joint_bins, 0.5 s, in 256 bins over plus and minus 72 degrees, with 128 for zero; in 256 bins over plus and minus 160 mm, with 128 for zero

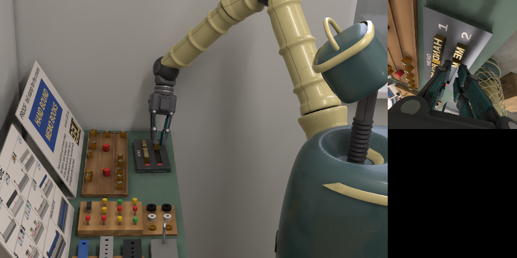R joints 155 28 -23 104 12 -59 29, 611 -495 54, -3 48 -87, -93 -33 -15, 16. Torso joints 443. Base. Camera 215 1326 997, 14 -89 -43, -98 -18 5

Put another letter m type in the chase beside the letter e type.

120 122 129 122 126 119 135 0 128 128 128 128
